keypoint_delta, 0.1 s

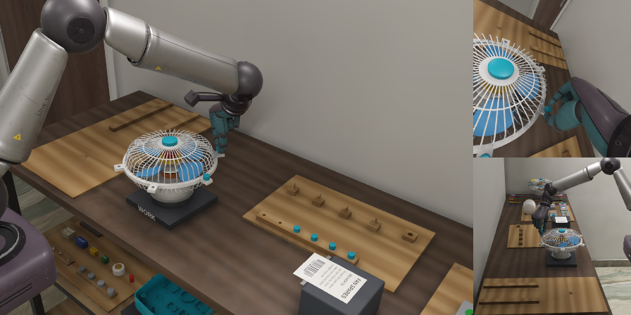R -23 603 1054, 0 100 0, -31 0 95, 8, tips 15 31 124, 15 64 126, 7 44 65, -10 42 58, -22 41 52. Base. Camera 751, 2 52 86, 100 -3 0

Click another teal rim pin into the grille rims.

R501493498499500500497499509t500500500i499500500m500500507r500498506l501499506 B500500500
